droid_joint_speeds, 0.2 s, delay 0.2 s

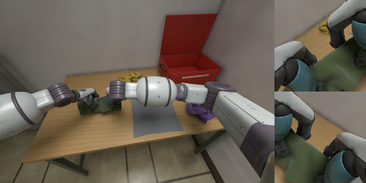R joints 87 32 -81 114 30 -77 78, 674 56 871, 2 12 -99, 99 12 4, 15, tips 24 41 152, 29 80 154, 6 73 153. L joints 90 58 -83 116 46 -53 55, 686 162 869, -1 -12 -99, -96 28 -2, 10, tips 23 -45 151, 29 -78 154, 6 -74 153. Torso joints 461. Base. Head -12 45. Camera 207 -17 1421, 69 -15 -71, -21 -98 0

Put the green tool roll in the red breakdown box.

[0.02, 0.00, 0.02, 0.02, 0.03, -0.03, -0.01, 1.00, 0.000, 0.000, 0.000, 0.000, 0.000, 0.000, 0.000, 0.000, 0.000, 0.02, 0.01, 0.02, 0.02, 0.04, -0.03, -0.01, 1.00, 0.000, 0.000, 0.000, 0.000, 0.000, 0.000, 0.000, 0.000, 0.000, 0.000, 0.000, 0.000, 0.00, 0.00, 0.00]
